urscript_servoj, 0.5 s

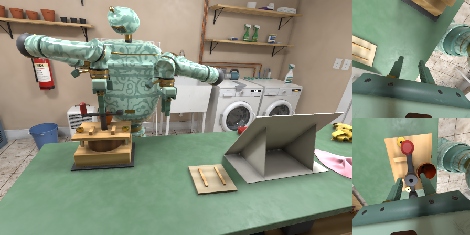R joints 113 24 -97 97 -111 107 120, 475 -82 230, 0 -1 -100, -99 -14 0, 46. L joints 89 43 -73 117 135 -129 -138, 430 177 195, 0 0 -100, -97 -24 0, 40. Torso joints 312. Base. Camera 1195 80 493, -90 18 -39, 17 98 6
servoj([1.9672, 0.4274, -1.6869, 1.6978, -1.9399, 1.8725, 2.0873]) # right
rq_move(148) # right
servoj([1.5555, 0.7556, -1.2746, 2.0357, 2.3534, -2.2460, -2.4038]) # left
rq_move(161) # left
set_torso([0.312])
set_base([0.000, 0.000, 0.0000])

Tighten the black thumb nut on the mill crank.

servoj([2.0248, 0.4245, -1.7602, 1.7009, -1.8558, 1.7916, 1.0850]) # right
